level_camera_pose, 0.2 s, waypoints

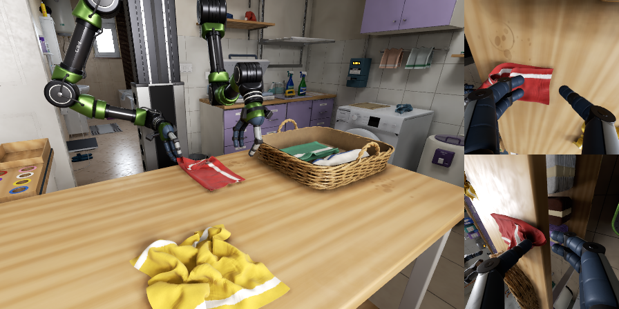R -220 357 909, 48 71 -51, -38 69 62, 30, tips 0 -24 145, 12 23 146, -12 23 146. L 44 267 754, -19 98 4, 52 14 -84, 55, tips 0 37 145, 12 -35 147, -12 -36 147. Base. Camera 1263, 0 36 93, 100 0 0
R445589477548571449462569562030t500500500i500500500m500500500 L511567439481598504552514416055t500500500i500500500m500500500 B500500500

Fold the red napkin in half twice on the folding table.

R443585480548571449462569562030t500499500i500501501 L509569440484599503553511416055 B500499500
